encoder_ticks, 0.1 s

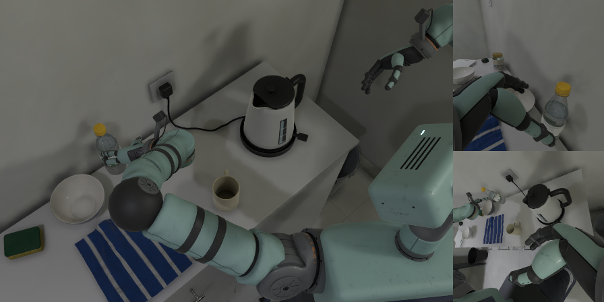R joints 87 52 -38 94 -84 103 -131, 413 -33 409, -76 59 -26, 56 40 -72, 53, tips 13 7 105, 18 72 105, 3 72 105. L joints -17 127 -2 118 -157 88 -16, 431 577 213, 66 35 -66, 44 -90 -4, 81, tips 13 10 103, 18 -89 104, 3 -89 105. Torso joints 225. Camera -175 359 1163, 51 -5 -86, -9 -100 0
3035,2640,1619,3114,1096,3223,563,53,13,7,105,18,72,105,3,72,105,1850,3495,2029,3395,266,3044,1862,81,13,10,103,18,-89,104,3,-89,105,225

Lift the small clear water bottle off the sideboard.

3037,2654,1615,3128,1110,3247,655,53,13,6,105,18,72,105,3,73,105,1810,3455,1985,3359,192,2923,1940,81,13,10,103,18,-89,104,3,-89,105,226
